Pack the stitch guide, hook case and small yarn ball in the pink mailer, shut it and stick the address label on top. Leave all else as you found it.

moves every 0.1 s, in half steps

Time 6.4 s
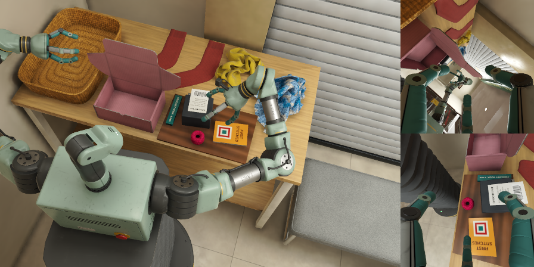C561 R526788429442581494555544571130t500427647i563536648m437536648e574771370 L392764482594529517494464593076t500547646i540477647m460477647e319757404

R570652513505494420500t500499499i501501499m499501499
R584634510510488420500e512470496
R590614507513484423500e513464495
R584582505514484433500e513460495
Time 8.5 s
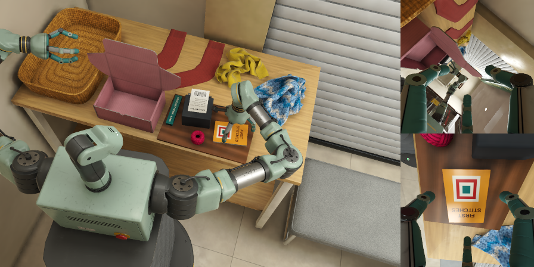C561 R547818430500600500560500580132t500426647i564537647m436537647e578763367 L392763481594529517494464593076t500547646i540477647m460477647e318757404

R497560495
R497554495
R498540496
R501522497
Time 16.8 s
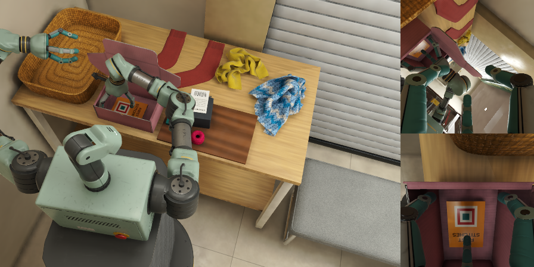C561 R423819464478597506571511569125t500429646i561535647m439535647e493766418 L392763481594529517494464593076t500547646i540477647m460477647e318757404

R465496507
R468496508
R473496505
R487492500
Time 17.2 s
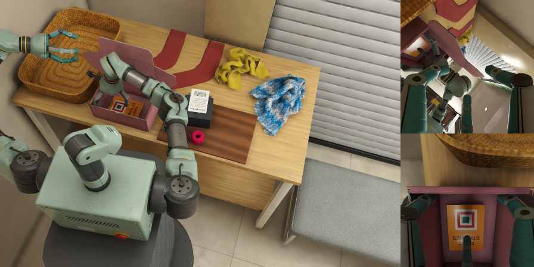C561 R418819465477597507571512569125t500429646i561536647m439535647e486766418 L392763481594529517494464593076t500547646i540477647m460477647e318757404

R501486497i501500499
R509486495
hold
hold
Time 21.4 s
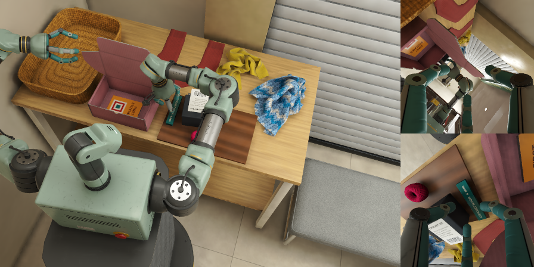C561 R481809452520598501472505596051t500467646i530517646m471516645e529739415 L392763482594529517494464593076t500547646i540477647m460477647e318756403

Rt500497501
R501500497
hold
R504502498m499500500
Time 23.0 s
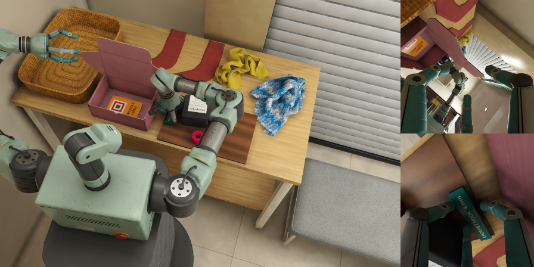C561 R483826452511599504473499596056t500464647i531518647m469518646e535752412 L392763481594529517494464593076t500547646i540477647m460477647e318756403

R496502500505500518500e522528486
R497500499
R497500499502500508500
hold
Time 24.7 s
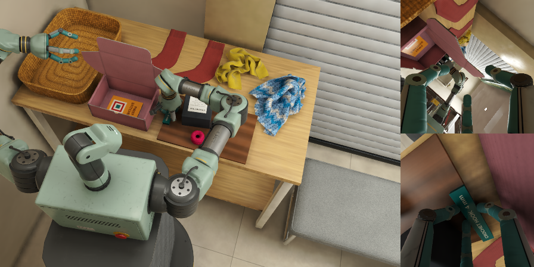C561 R482827453502600506474495596034t500476646i525515647m479510646e538756410 L392763481594529517494464593076t500547646i540477647m460477647e318756403

R501486497500506500500m511498495
R500464496500518500500t500507498m509502498
R499432494500536500500i483488492m509503498
R500398491500556500500i483487492m508504498
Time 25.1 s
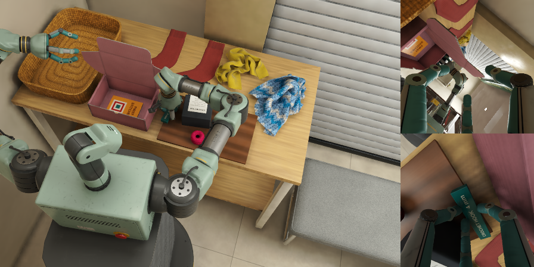C561 R482824452502600506479495598028t500480645i524516647m483505644e539753410 L392763481594529517494464593076t500547646i540477647m460477647e318756403

R492380489500572500500m509505498
R478376484500580500500e482444512
R454396477500584500500i483486492m509506498
R427424469500584500500
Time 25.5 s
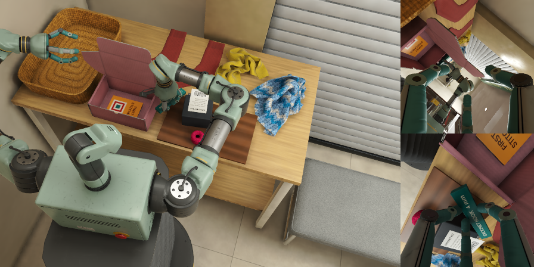C561 R479805450504600504522495597028t500480645i525515647m484506644e537744412 L392763481594528517494464593076t500547646i540477647m460477647e318756403

R400452465500584500500
R379474464500584500500i483485491m508506498
R368490473500586500500e379524537
R363500485500586500500e366532533
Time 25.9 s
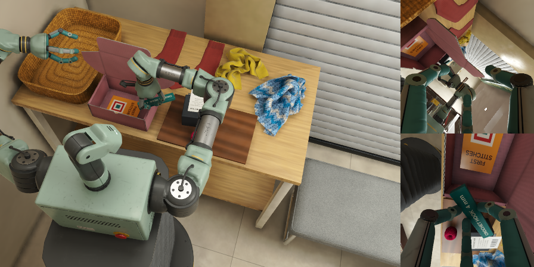C561 R461799446506600502564495577028t500480645i526514648m485507644e522744417 L392763481594529517494464593076t500547646i540477647m460477647e318756403

R363506507502586499500
R366508526502584499500t500507497i480490492m507497497
R381508536503574501500
R403508535501560502500
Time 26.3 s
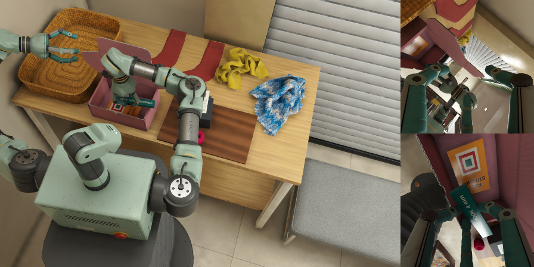C561 R440800449507600499591494540028t500480645i525515648m484505644e500747421 L392763481594528517494464593076t500547646i540477647m460477647e318756403

R434504526501542502500
Ri484486493m508503498
hold
hold
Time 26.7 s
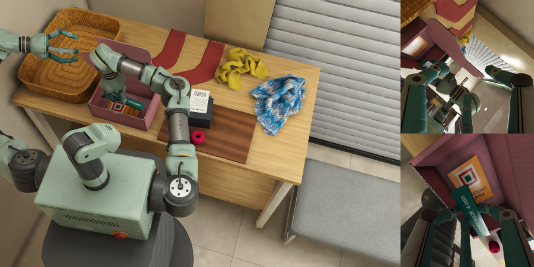C561 R431801452506600498597494523027t500480645i525516648m485504643e490748421 L392763481594529517494464593076t500547646i540477647m460477647e318756403

R501498497i484485492m508505498
hold
hold
hold
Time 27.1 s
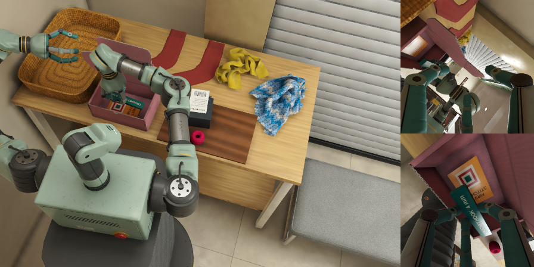C561 R431801452506600498597495523027t500480645i526515648m485504643e490748421 L392763481594528517494464593076t500547646i540477647m460477647e318756403

R501516497
R501538497i484485492m507506498
R502568499
R502588499
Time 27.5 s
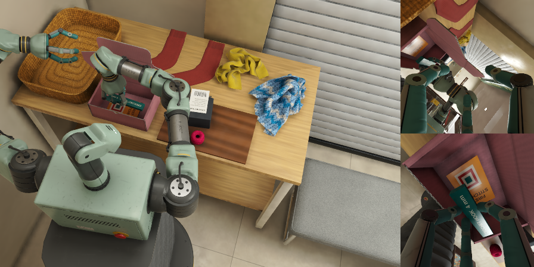C561 R431806452506600498597495523027t500480645i527514648m486505643e490751421 L392763481594529517494464593076t500547646i540477647m460477647e318756403

R503598496
R503598496i480490492m505500498
R503582496
R503560496t500506497i480490492
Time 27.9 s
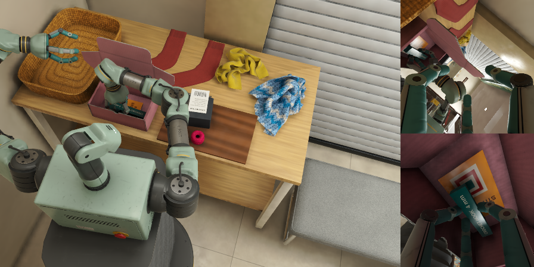C561 R431822453506600498597495523027t500480645i526515648m485504643e489761419 L392763481594529517494464593076t500547646i540477647m460477647e318756403

R503534496t500501498i487492494m500503500
Rt500491501i499498498m490509503
Rt500484501i506502499m483513504
Rt500484501i508503499m482514504
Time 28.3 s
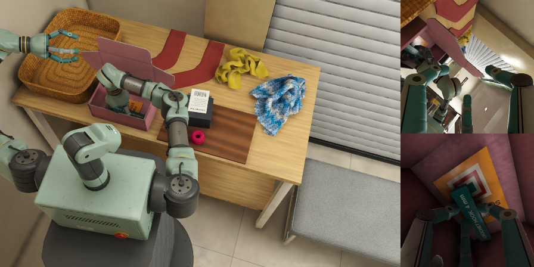C561 R431827452506600498597495523038t500473646i526516647m478509645e489764418 L392763481594528517494464593076t500547646i540477647m460477647e318756403

R501498497t500488501i508504500m486513502
Rt500496500i504502500m495506501
Rm500502500
Rt500501500
hold
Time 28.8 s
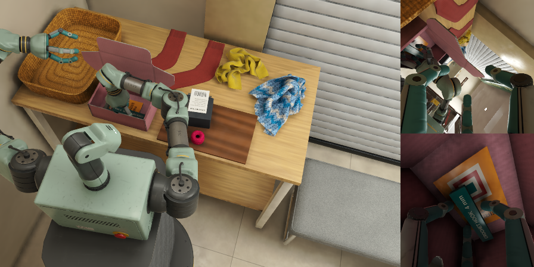C561 R431827452506600498597495523059t500463646i532519646m467519646e489764418 L392763481594528517494464593076t500547646i540477647m460477647e318756403

hold
R503476496500504500500
R503452496501510502500
R502418499502516504500
R505392497501522506500t500499500i501500500m499500500
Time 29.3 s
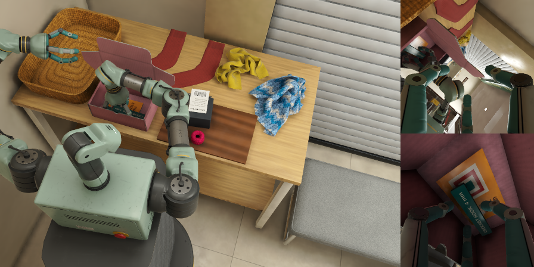C561 R431823452506600498598495520059t500463647i532519646m467519646e490761419 L392763481594528517494464593076t500547646i540477647m460477647e318756403

R520376491501528506500
R541378483502532508500t500498500i501501500
R573404471502532508500t500499500e592466503
R603436459500532509500t500499500i501501500m499501500e615494495
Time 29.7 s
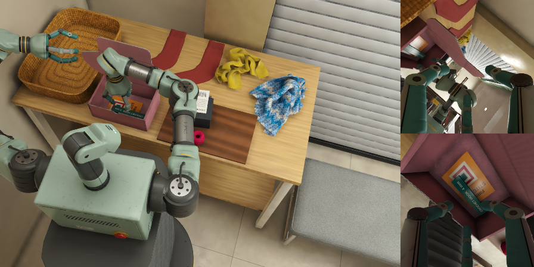C561 R436803451501600499600499503061t500461647i533519646m467519646e499751421 L392763481594528517494464593076t500547646i540477647m460477647e318756403

R624468452499530507500e632516484
R632484450499530507500t500499500m499501500e640522473
R633494448499528507500e637528464
R633496448501528506500t500499500i501501500m499501500e634528454
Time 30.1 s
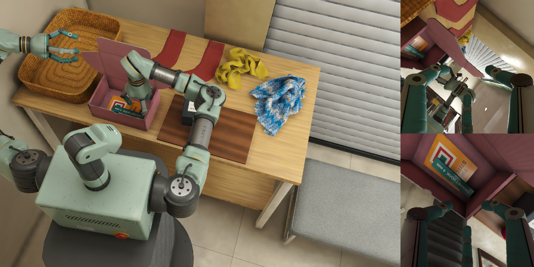C561 R455799443496600499599504486062t500461647i534520646m466520646e521754417 L392763481594529517494464593076t500547646i540477647m460477647e318756403

R633496448500528504500t500499500e629528445
R635498447500528504500t500499500i501501500m499501500e629522436
R635498447498528505500t500499500e626522426
R635498447499526507500t500499500i501500500m499500500 L503498496
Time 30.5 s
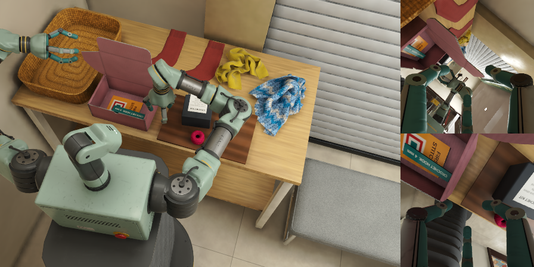C561 R476799435493600501596507471064t500460647i535520646m465520646e543758407 L392763481594528517494464593076t500547646i540477647m460477647e318756403

R634496449501526506500m499500500
R633498448501528506500t500499500i501501500
R633504448501528506500i501501500
R629512449501528506500
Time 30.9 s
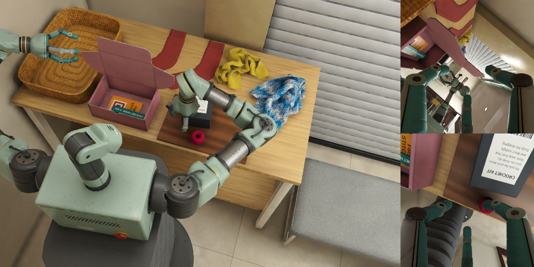C561 R495799428490599502591511459066t500459647i535521646m465520646e562760391 L392763481594528517494464593076t500547646i540477647m460477647e318756403

R605542458500522504500e573532398
R574570470499516503500
R538580482
R514570493
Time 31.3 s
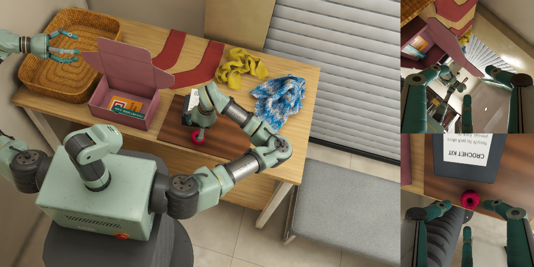C561 R511806422487599504585513449066t500459647i536521646m464520646e572766376 L392763481594529517494464593076t500547646i540477647m460477647e318756403

R501546497500502500500
hold
hold
hold
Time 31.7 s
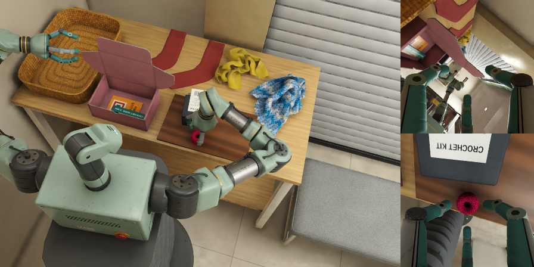C561 R511814422487599504584513447066t500459647i536521646m464520646e571769375 L392763481594529517494464593076t500547646i540477647m460477647e318756403

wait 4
R499498498
hold
hold
hold
R499510498
R496524500
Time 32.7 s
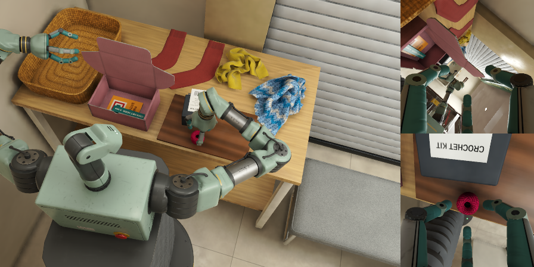C561 R511814422487599504584513447066t500459647i536521646m464520646e571770375 L392763481594529517494464593076t500547646i540477647m460477647e318756403

R493544499
R491554500
R493552499
R496540500
